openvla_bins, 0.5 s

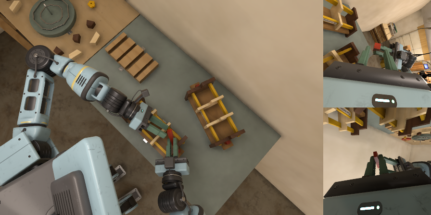R 40 128 849, 3 -82 57, -96 14 25, 11. L 7 85 836, 83 53 17, -15 51 -85, 39. Base. Camera 1137, 0 -23 -97

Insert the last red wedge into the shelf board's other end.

128 128 128 128 128 128 3 137 134 130 126 129 128 90 128 128 128
